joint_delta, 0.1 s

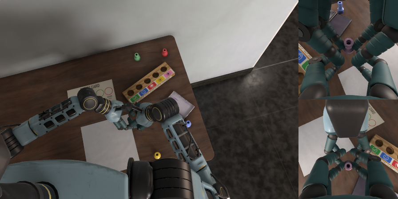R joints -17 28 -11 128 48 -80 43, 340 -120 81, 16 54 -83, 96 -29 0, 9, tips 19 -13 131, 19 12 131, -19 13 129, -19 -14 129. L joints 31 17 -67 90 66 -60 38, 342 -108 39, -17 -64 -75, -97 25 0, 36, tips 19 26 131, 19 -25 131, -19 -25 131, -19 25 131. Torso joints 723. Base. Camera 62 -232 998, 36 5 -93, -3 -100 -7

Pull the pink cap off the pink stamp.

R520494478481504502483500t500500500i500500500m500483493r500517493 L499501500501500501500501t500500499i500500500m500500500r500501500 B500500500
